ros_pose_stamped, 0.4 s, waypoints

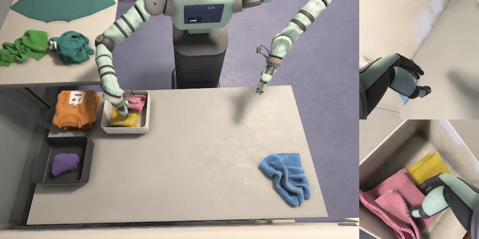R 491 -399 807, -68 7 -73, 73 -8 -68, 33, tips 12 17 105, 18 62 105, 3 62 105. L 506 232 943, 19 -8 -98, -89 41 -21, 28, tips 12 -19 104, 18 -60 105, 3 -60 105. Base. Camera 1045 -122 1797, -42 -1 -91, 3 100 -3
right_pose: {position: {x: 0.4912, y: -0.3986, z: 0.8069}, orientation: {x: -0.693, y: -0.622, z: 0.245, w: 0.270}}
right_gripper: {position: 0.0326}
right_thumb: {thumb_x: 0.0124, thumb_y: 0.0168, thumb_z: 0.1047}
right_index: {index_x: 0.0181, index_y: 0.0622, index_z: 0.1050}
right_middle: {middle_x: 0.0034, middle_y: 0.0619, middle_z: 0.1051}
left_pose: {position: {x: 0.5056, y: 0.2323, z: 0.9426}, orientation: {x: -0.538, y: 0.837, z: -0.086, w: 0.057}}
left_gripper: {position: 0.0276}
left_thumb: {thumb_x: 0.0124, thumb_y: -0.0194, thumb_z: 0.1044}
left_index: {index_x: 0.0180, index_y: -0.0596, index_z: 0.1050}
left_middle: {middle_x: 0.0033, middle_y: -0.0596, middle_z: 0.1051}
base: {forward: 0.0000, left: 0.0000, turn_left: 0.000}

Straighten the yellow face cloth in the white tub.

right_pose: {position: {x: 0.4884, y: -0.3991, z: 0.8061}, orientation: {x: -0.693, y: -0.622, z: 0.245, w: 0.270}}
right_gripper: {position: 0.0000}
right_thumb: {thumb_x: 0.0143, thumb_y: 0.0372, thumb_z: 0.0993}
right_index: {index_x: 0.0170, index_y: 0.0503, index_z: 0.1025}
right_middle: {middle_x: 0.0034, middle_y: 0.0553, middle_z: 0.1031}
left_pose: {position: {x: 0.5058, y: 0.2322, z: 0.9426}, orientation: {x: -0.538, y: 0.837, z: -0.087, w: 0.057}}
left_gripper: {position: 0.0278}
left_thumb: {thumb_x: 0.0125, thumb_y: -0.0192, thumb_z: 0.1045}
left_index: {index_x: 0.0180, index_y: -0.0597, index_z: 0.1050}
left_middle: {middle_x: 0.0033, middle_y: -0.0597, middle_z: 0.1051}
base: {forward: 0.0002, left: 0.0000, turn_left: 0.000}
